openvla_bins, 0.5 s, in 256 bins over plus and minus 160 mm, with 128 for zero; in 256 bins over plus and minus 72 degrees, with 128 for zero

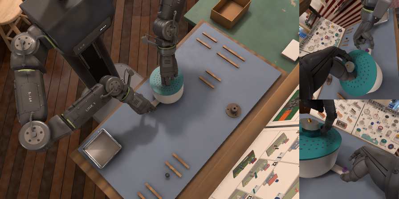R -1 17 1055, 34 10 94, 72 62 -33, 31, tips 12 10 104, 12 70 105, 6 36 62, -8 34 55, -18 32 50. L 62 -86 1009, 10 35 93, -3 -93 36, 37, tips 13 -15 104, 20 -64 106, 5 -64 105, -9 -33 55, -18 -33 49. Base. Camera 1904, -11 -37 -92

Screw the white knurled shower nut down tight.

128 128 129 128 128 128 97 128 128 128 128 128 128 128 128 128 128 128 128 128 128 128 129 128 128 118 93 41 117 128 128 128 128 128 128 128 128 128 128 127 129 128 128 129 128 128 128
